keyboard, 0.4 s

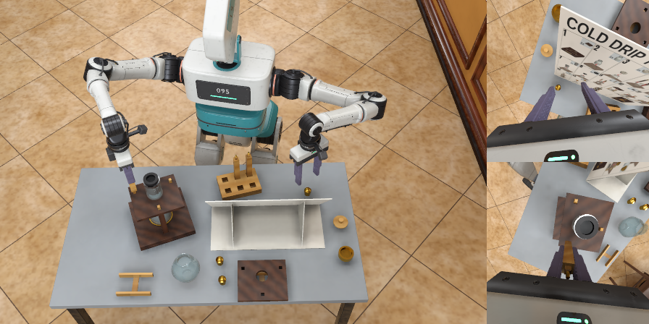R -418 1382 1024, 0 100 -1, 37 -1 -93, 19. L 196 1437 1059, 3 100 -4, -84 0 -54, 67. Base. Camera 1655, -2 79 62, 100 2 0

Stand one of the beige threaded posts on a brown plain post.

R> f9 x19
